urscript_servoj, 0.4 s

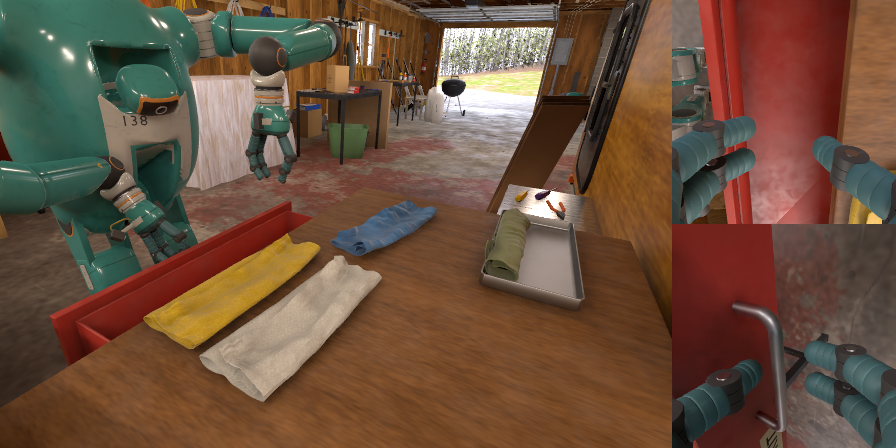R joints 54 35 -109 131 -7 -87 -62, 239 -52 725, 54 24 -81, -83 -4 -56, 27, tips 0 -23 145, 12 21 147, -12 21 147. L joints 87 53 -79 118 -94 81 83, 374 110 907, 0 -1 -100, 100 -1 0, 36, tips 0 27 145, 12 -26 147, -12 -26 147. Torso joints 481. Base. Camera 895 -473 1138, -47 78 -41, 85 53 3
servoj([0.9495, 0.6099, -1.9056, 2.2896, -0.1179, -1.5166, -1.0812]) # right
rq_move(201) # right
set_thumb([0.000, -0.023, 0.145]) # right
set_index([0.012, 0.021, 0.147]) # right
set_middle([-0.012, 0.021, 0.147]) # right
servoj([1.5174, 0.9324, -1.3804, 2.0673, -1.6462, 1.4094, 1.4442]) # left
rq_move(182) # left
set_thumb([0.000, 0.027, 0.145]) # left
set_index([0.012, -0.026, 0.147]) # left
set_middle([-0.012, -0.026, 0.147]) # left
set_torso([0.481])
set_base([0.000, 0.000, 0.0000])

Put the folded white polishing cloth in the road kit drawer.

servoj([1.0165, 0.7574, -1.8791, 2.4120, 0.0460, -1.4471, -1.0980]) # right
rq_move(181) # left
